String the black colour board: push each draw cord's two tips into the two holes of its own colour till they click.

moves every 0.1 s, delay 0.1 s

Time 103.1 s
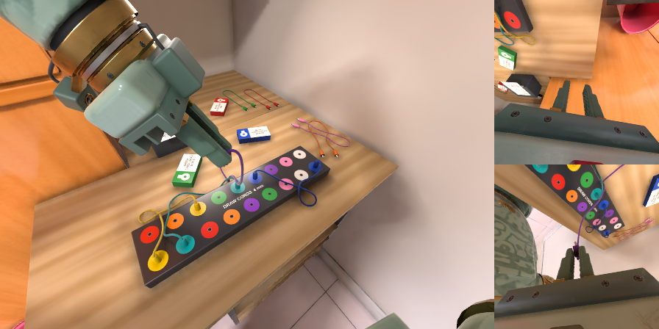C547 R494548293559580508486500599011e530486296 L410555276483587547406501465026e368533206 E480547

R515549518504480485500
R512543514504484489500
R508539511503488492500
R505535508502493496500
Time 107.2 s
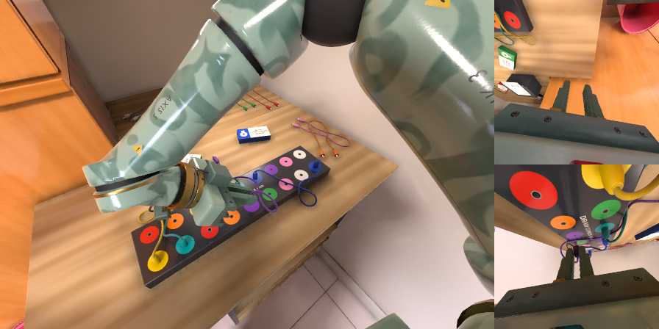C547 R502581302571564529457506590011e518502302 L410555276483587547406501465026e368532205 E480547

hold
R499504499501500500500
R499507499502500500500
R500507500
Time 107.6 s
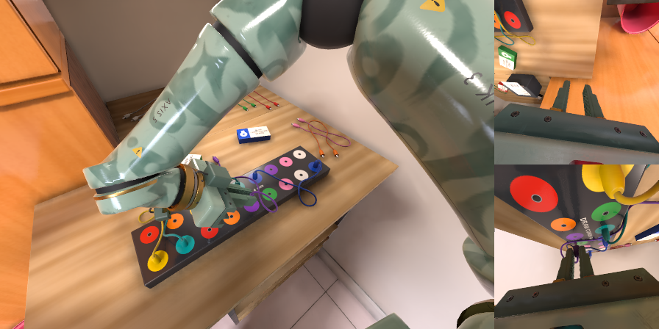C547 R501583302571564530457505590011e517503302 L410555276483587547406501465026e368532205 E480547

R500504500
R500503500
R500503500
R501504500
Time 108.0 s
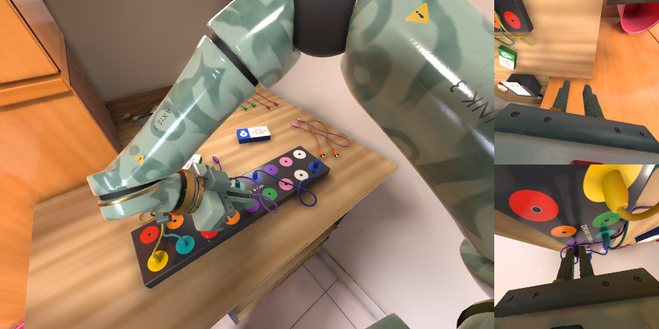C547 R501584302571564531457504590011e517504302 L410555276483587547406501465026e368532206 E480547

R501506500
R501507500499500501500
R501507501
R501508501e504507507
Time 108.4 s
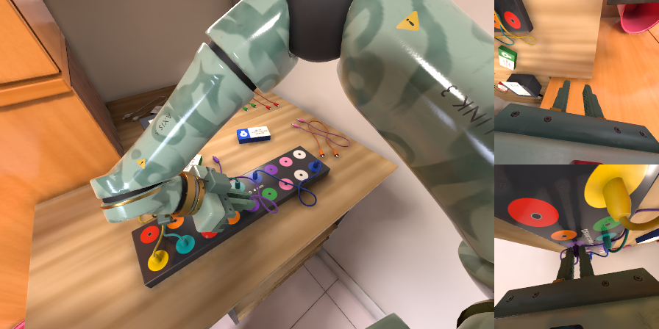C547 R501586302571564530458504590011e516505303 L410555276483587547406501465026e367533206 E480547

R501509501
hold
hold
R501503500
